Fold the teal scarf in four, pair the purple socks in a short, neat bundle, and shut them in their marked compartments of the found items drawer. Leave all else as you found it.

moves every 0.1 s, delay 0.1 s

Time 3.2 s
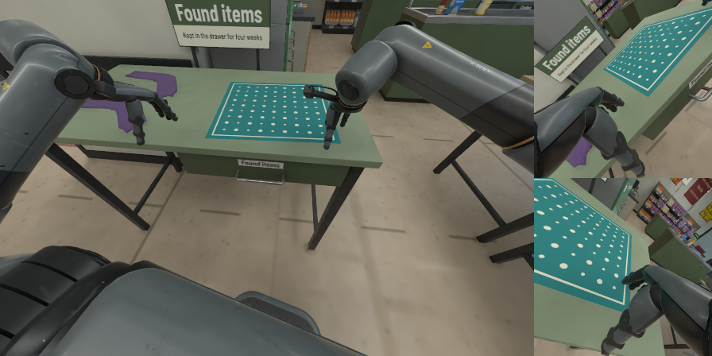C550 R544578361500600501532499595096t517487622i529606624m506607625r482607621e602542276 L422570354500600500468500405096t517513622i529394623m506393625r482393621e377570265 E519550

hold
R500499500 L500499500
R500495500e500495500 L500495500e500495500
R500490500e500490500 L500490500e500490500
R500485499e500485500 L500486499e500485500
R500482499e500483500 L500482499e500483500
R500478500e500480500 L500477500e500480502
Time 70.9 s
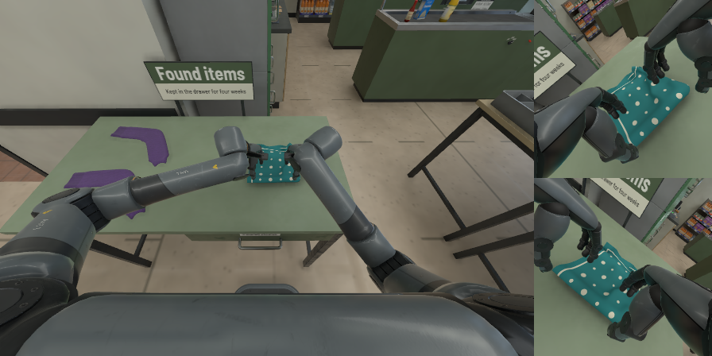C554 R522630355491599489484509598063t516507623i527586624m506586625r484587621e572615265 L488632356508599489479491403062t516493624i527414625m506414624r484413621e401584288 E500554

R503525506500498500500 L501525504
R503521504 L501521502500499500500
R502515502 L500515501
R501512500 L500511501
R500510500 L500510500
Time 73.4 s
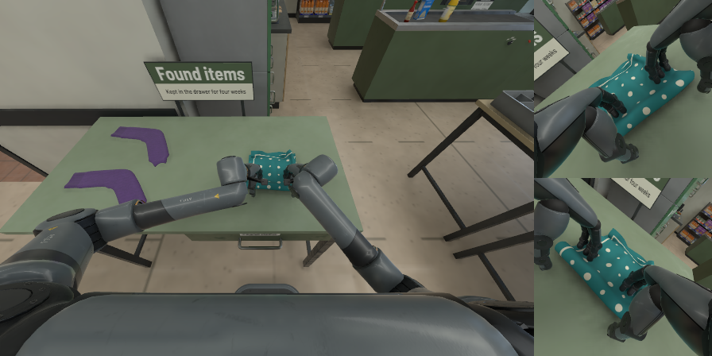C554 R521645344491599491481507598064t516507623i527586624m506589625r484587621e575619250 L487645344509599491482493402064t516493624i527414625m506410625r484413621e398592279 E500554

R496504461m500497500 L494505460m500504500e486502480
R496503461m500497500 L495505459m500504500e487502479
R496503460m500497500 L495504459498499500500m500504500e489501479
R495503460498499500500 L494504460
R495503461m500498500 L495504461
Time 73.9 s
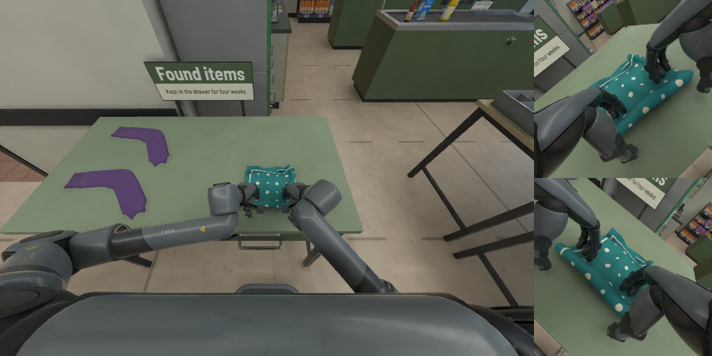C554 R519645323491599491481507598063t516507623i527586624m506587625r484587621e578619232 L484646323509599491483493402063t516493624i527414625m506413624r484413621e391593268 E500554

R495502461 L495504461
R496502461 L495504460m500502501
R496502463 L495503461
R496502468m500499501 L495503466e493497483
R497502476 L496504475m500501501e495497489
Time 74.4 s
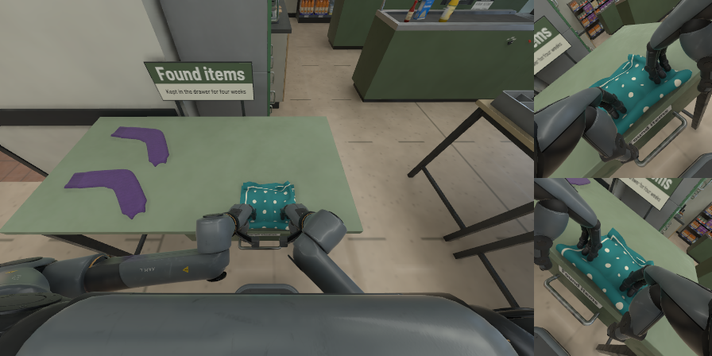C554 R517645303492599491480508598063t516507623i527586624m506586624r484587621e580614215 L482646303509599491483493402062t516493624i527414625m506414624r484413621e386593255 E500554

R499502487 L498504487
R500500497 L499502497
R501494505 L501495504e503504498
R501487511 L502487510e517527470
R500478518m500501499e501509529 L501478517m500499500e536547447
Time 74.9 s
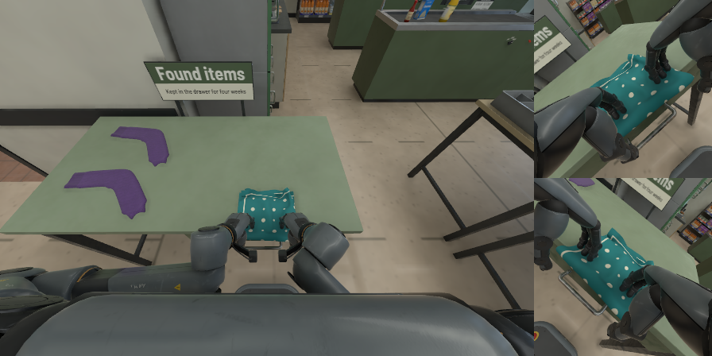C554 R516644297492599490480509598062t516507623i527586624m506585625r484587621e581613210 L481645297509599490483492402061t516493624i527414625m506415625r484413621e385593251 E500554

R500473522e499512538 L498474523e547547456
R502469529500499500500 L496470530e542534488
R504467537 L495467536501500501500m500499499e527519518
R510473541500499499500 L489471540502501501500
R518480542501499499500 L480479542502502502500
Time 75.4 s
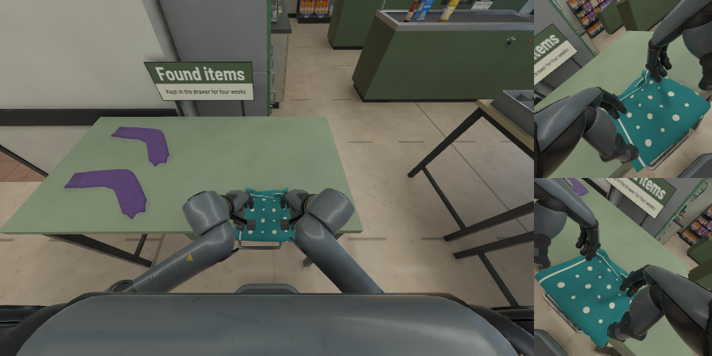C554 R517629311491599489480509598063t516507623i527586624m506586624r484587621e578619231 L480630311509599490483491402062t517493624i527414625m506414625r484413621e404612240 E500554

R526487540503498498500 L474486541502503502500
R531492538504497498500 L471490539503503502500
R533495538503498498500 L468493539504503502500
R533496538503498498500 L468494539504503502500
R532496538504498498500 L467495539503503502500
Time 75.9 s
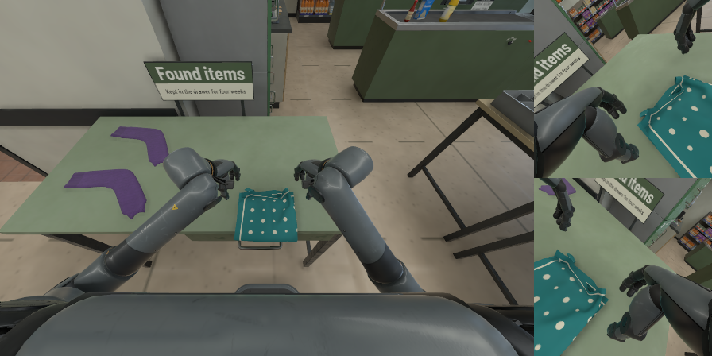C554 R531622333495600492476506597063t516507623i527586624m506586624r484587621e579618247 L466623333505600493478495403062t517493624i527414625m506414624r484413621e400608251 E500554

R532496538504498498500 L467495540503503502500
R532496537503498498500 L469495538503503503500
R531496536503498498500 L470494536503503503500
R526497530503498498500 L475495530503503502500
R518498521 L482497522
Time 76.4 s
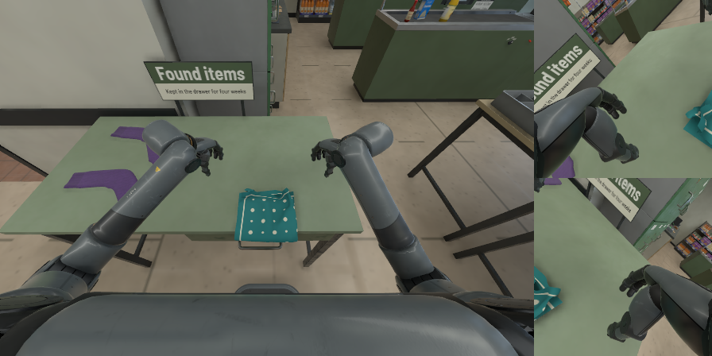C554 R548620354498600498472502596063t516507623i527586624m506586624r484587621e585613258 L448620354501600498472498404062t517493624i527414625m506414624r484413621e396602260 E500554

R510498510501499499500 L490498511
L497499503501500500500
R500500499
hold
L500500500
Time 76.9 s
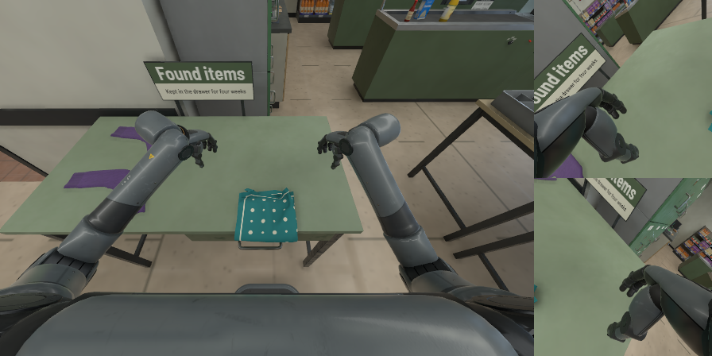C554 R554619360500600499470501595063t516507623i527586624m506586624r484587621e587611261 L443619360500600500470500405062t517493624i527414625m506414624r484413621e395600262 E500554

hold
hold
R499500500
hold
hold
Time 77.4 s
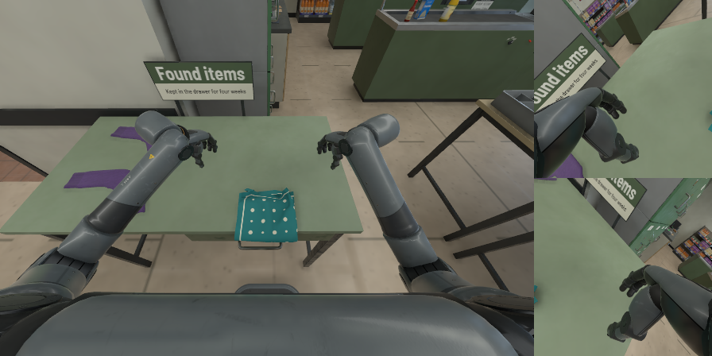C554 R553619360500600499470501595063t516507623i527586624m506586624r484587621e586611261 L443619360500600500470500405062t517493624i527414625m506414624r484413621e395600262 E500554

hold
B500500503
B501500508
R500500500 B501500515
B502500522
L499500500 B502500528
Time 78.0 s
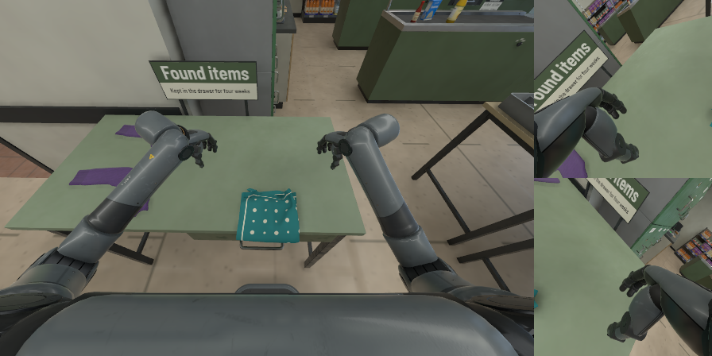C554 R553619360500600499470501595063t516507623i527586624m506586624r484587621e587611260 L443619360500600500470500405062t517493624i527414625m506414624r484413621e396600263 E500554

R499500500 B503500534
R499500500 L499500499 B503500539
L499500499 B504500545
B504500549
R499500500 L499500500 B505500555
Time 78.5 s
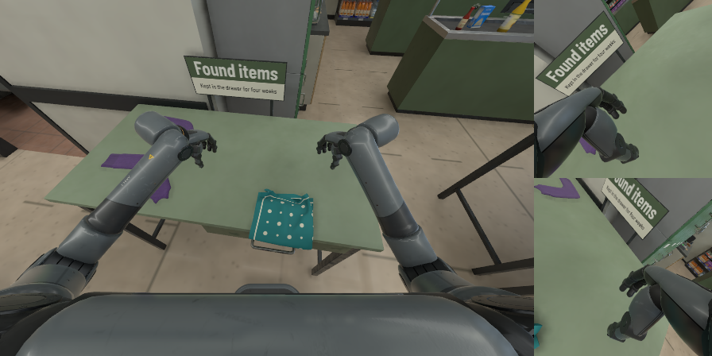C554 R553619360500600499470501595063t516507623i527586624m506586624r484587621e587611259 L443619360500600500470500405062t517493624i527414625m506414624r484413621e396600264 E500554

B505500559
L499500500 B506500565
B506500568
B506500573
R499500500 B507500576
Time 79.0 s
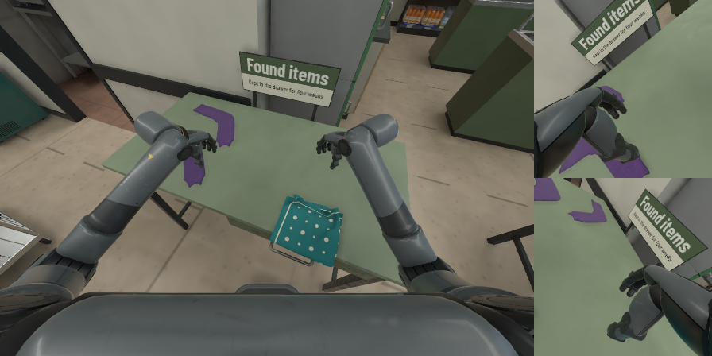C554 R553619360500600499470501595063t516507623i527586624m506586624r484587621e587611258 L443619360500600500470500405062t517493624i527414625m506414624r484413621e396600264 E500554

B507501579
B507501581
L499500499 B507501584
R500499500 B507501584
B507501585
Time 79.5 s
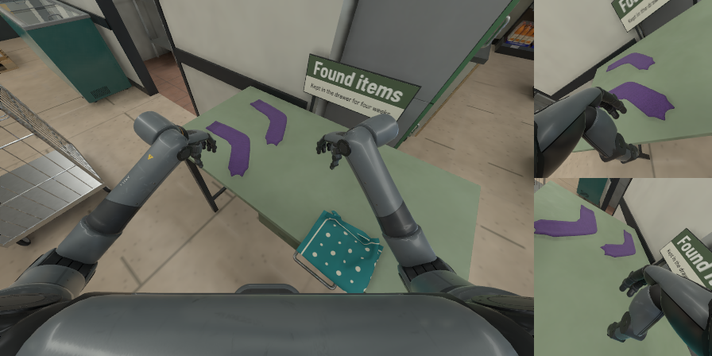C554 R553619360500600499470501595063t516507623i527586624m506586624r484587621e587611258 L443619360500600500470500405062t517493624i527414625m506414624r484413621e396600264 E500554

B507501584
B508501585
B508501585
B507501584
B507501582
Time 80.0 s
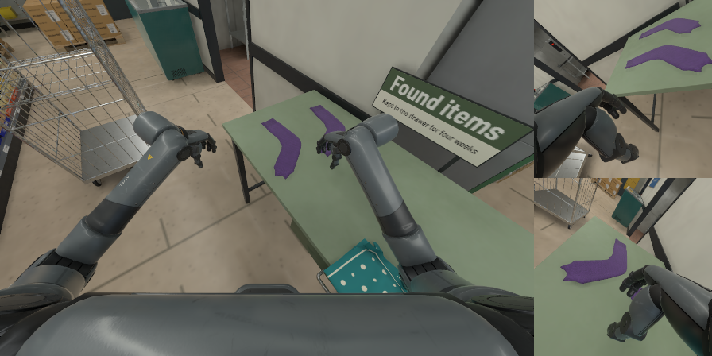C554 R553619360500600499470501595063t516507623i527586624m506586624r484587621e587611258 L443619360500600500470500405062t517493624i527414625m506414624r484413621e396600264 E500554

B507501579
B506501577
B506501575
B506501570
B506501566
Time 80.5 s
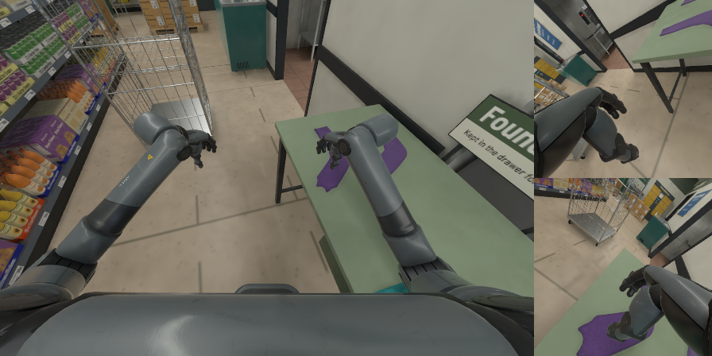C554 R553619360500600499470501595063t516507623i527586624m506586624r484587621e587611259 L443619360500600500470500405062t517493624i527414625m506414624r484413621e396600264 E500554

L501500500 B505501563
B505501557
B505501552
R501500499 L501499500 B504501547
B503501543
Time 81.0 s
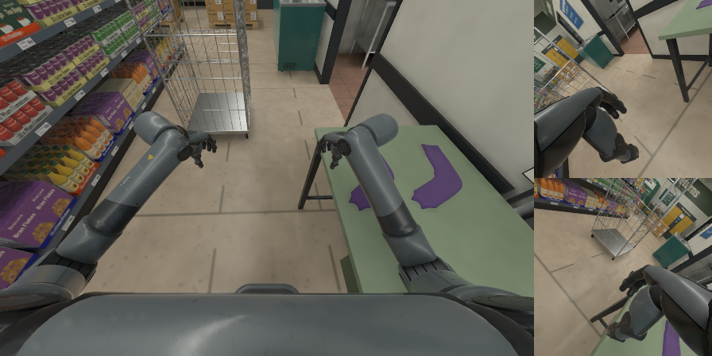C554 R553619360500600499470501595063t516507623i527586624m506586624r484587621e587611260 L443619360500600500470500405062t517493624i527414625m506414624r484413621e396600263 E500554

B503501537
B502501531
B502501524
L501500500 B502500518
R501500500 B501500512
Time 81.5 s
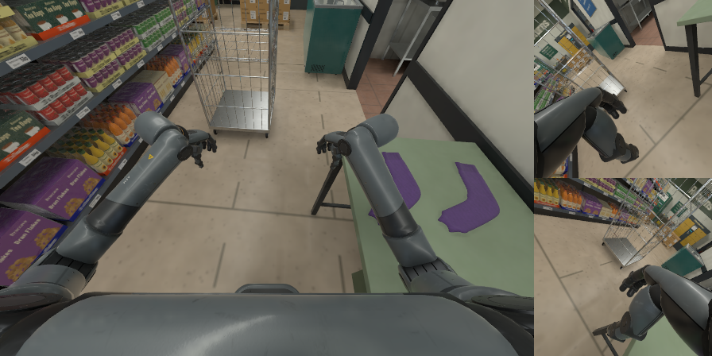C554 R553619360500600499470501595063t516507623i527586624m506586624r484587621e587611261 L443619360500600500470500405062t517493624i527414625m506414624r484413621e396600263 E500554

R502500500 L501500501 B500500506
B503500502
B510500500
B518500499
L500502503 B528500497
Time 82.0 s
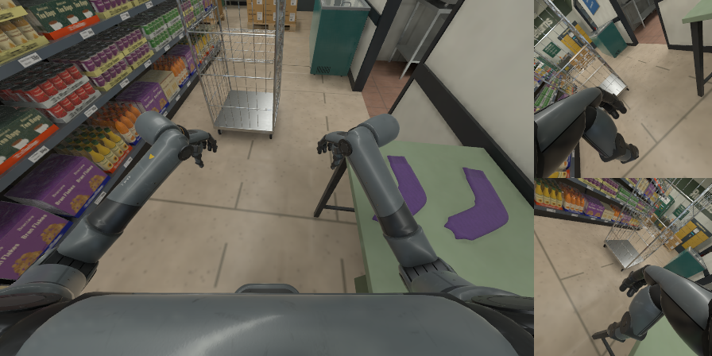C554 R553619360500600500470500595063t516507623i527586624m506586624r484587621e586611261 L443619361500600500470500405062t517493624i527414625m506414624r484413621e395600263 E500554

B536500496
B544500495
R500501501 B551500496
B557500496
B561500497
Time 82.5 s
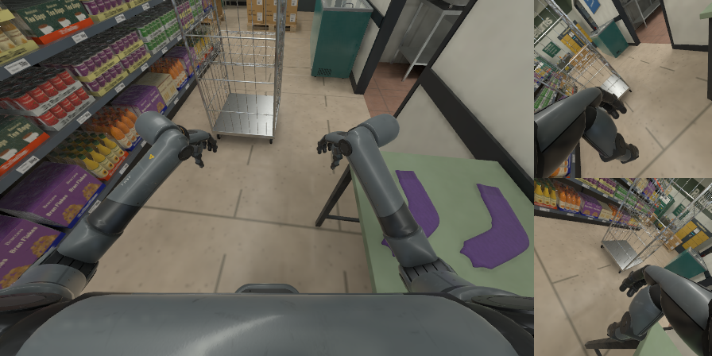C554 R553619360500600500470500595063t516507623i527586624m506586624r484587621e586611259 L443619360500600500470500405062t517493624i527414625m506414624r484413621e395600260 E500554

B565499497
B567499497
B569499498
B570499499
B568499500
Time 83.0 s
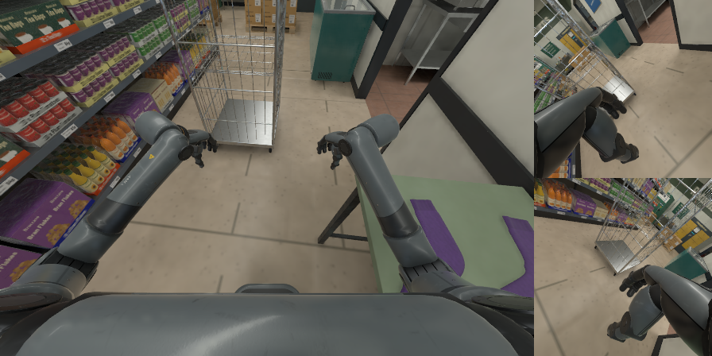C554 R553619360500600499470501595063t516507623i527586624m506586624r484587621e586611258 L443619360500600500470500405062t517493624i527414625m506414624r484413621e395600259 E500554

B565499500
B562500501
B558500501
B552500501
B545500500
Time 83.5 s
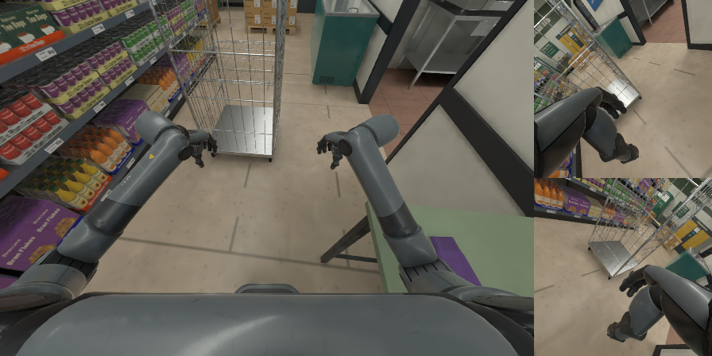C554 R553619360500600499470501595063t516507623i527586624m506586624r484587621e586611258 L443619360500600500470500405062t517493624i527414625m506414624r484413621e395600259 E500554

B538500500
B529500500
B521500500
B512500500
hold
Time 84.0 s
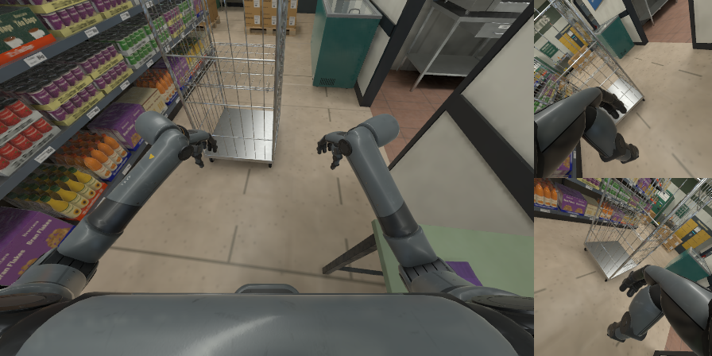C554 R553620360500600499470501595063t516507623i527586624m506586624r484587621e586611260 L443619360500600499470499405062t517493624i527414625m506414624r484413621e395600261 E500554

B501500496
B501500490
B501500483
B501500476
B502500469
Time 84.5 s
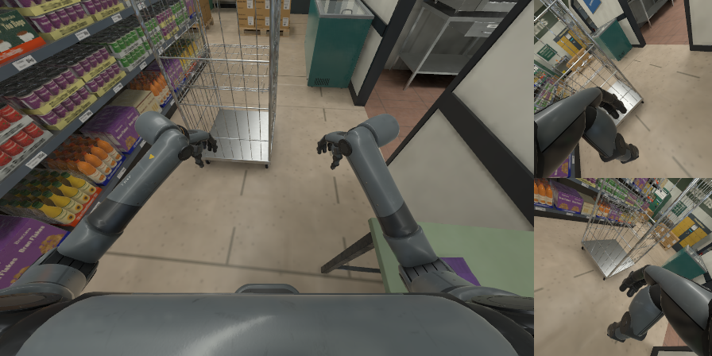C554 R553619360500600499470501595063t516507623i527586624m506586624r484587621e586611262 L443619360500600500470500405062t517493624i527414625m506414624r484413621e395600261 E500554

R502500499 B503500463
L502499499 B504500459
B504500453
L501500501 B505500447
B505499443
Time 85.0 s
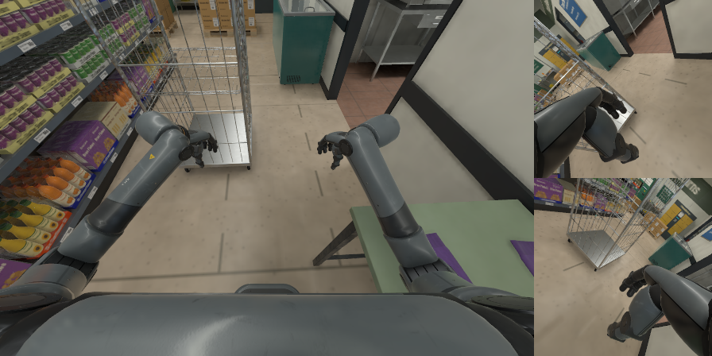C554 R554619360500600499470501595063t516507623i527586624m506586624r484587621e586611263 L444619360500600500470500405062t517493624i527414625m506414624r484413621e395600260 E500554

B505499439
B505499434
R501499499 B506499429
R501499499500501500500 L501500500 B507499426
R501500500 B507499423
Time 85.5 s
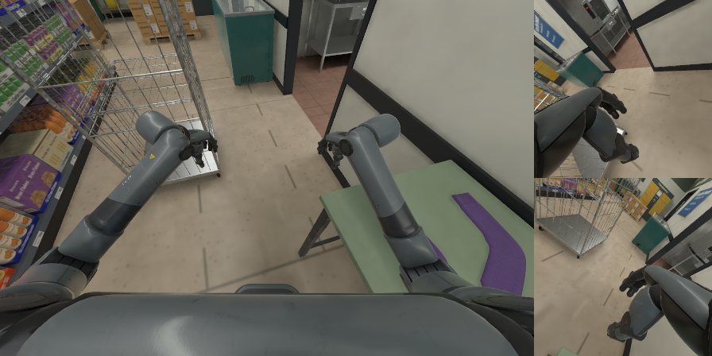C554 R554619360500600499470501596063t516507623i527586624m506586624r484587621e586611263 L444619360500600500470500405062t517493624i527414625m506414624r484413621e395600259 E500554

B507499421
B507499418
B507499417
B507499417
B507499416
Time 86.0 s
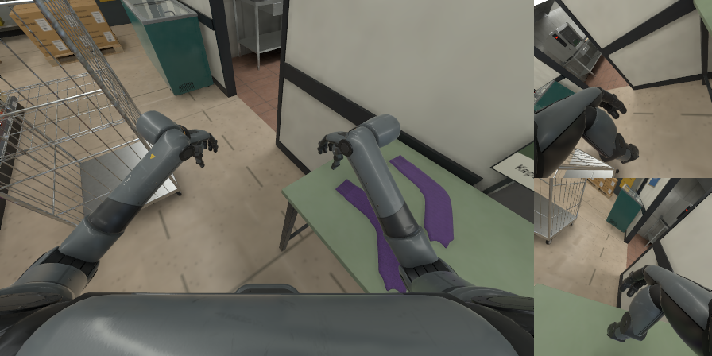C554 R554619360500600499471501596063t516507623i527586624m506586624r484587621e585611263 L444619360500600500470500405062t517493624i527414625m506414624r484413621e394600259 E500554

B507499415
B507499416
B507499416
B507499417
B506499419
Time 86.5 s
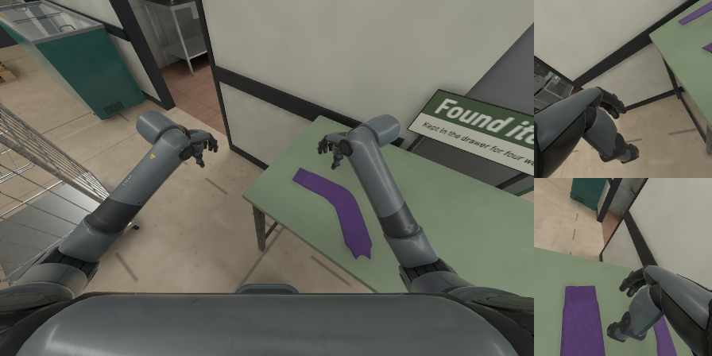C554 R554619360500600499471501596063t516507623i527586624m506586624r484587621e585611263 L444619360500600500470500405062t517493624i527414625m506414624r484413621e394600259 E500554

B506499422
B506499424
B506499427
B506499431
B506499434
